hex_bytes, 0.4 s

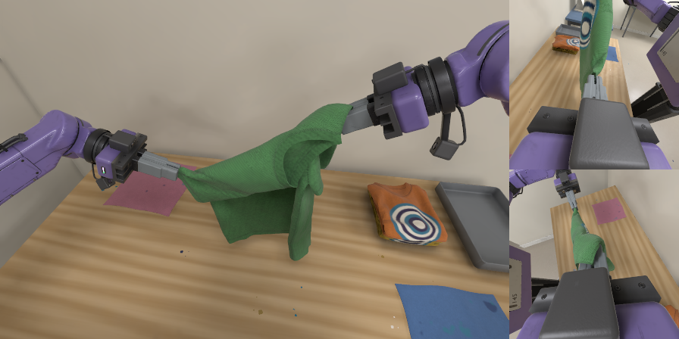R 119 217 326, -78 57 26, 32 0 95, 7. L -163 337 344, 94 32 -14, -15 -1 -99, 2. Base. Head 8 44. Camera 682, 0 69 72, 100 0 0

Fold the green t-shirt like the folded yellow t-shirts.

9627C97268467467E6ECB6397E7B948088E2814F7E800800800800800
